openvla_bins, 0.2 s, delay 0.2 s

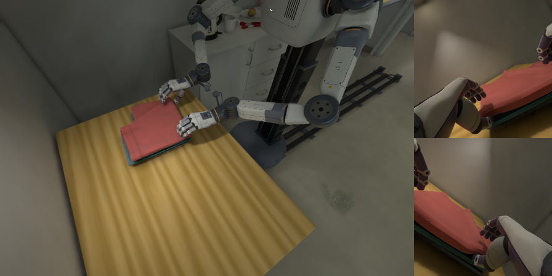R -188 -176 945, -53 70 47, -71 -7 -70, 43, tips 15 18 124, 21 76 126, 4 76 125, -12 77 122, -28 78 109. L -93 -33 833, -63 58 53, 69 9 72, 44, tips 15 -18 124, 21 -76 125, 4 -76 125, -12 -77 122, -28 -79 110. Base. Camera 706, 1 -61 -79

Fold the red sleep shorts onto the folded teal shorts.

128 126 127 128 128 128 180 128 124 128 128 131 128 128 131 128 128 131 128 128 131 127 129 127 127 128 128 128 177 128 131 128 128 125 128 128 125 128 128 125 128 128 125 127 128 128 128
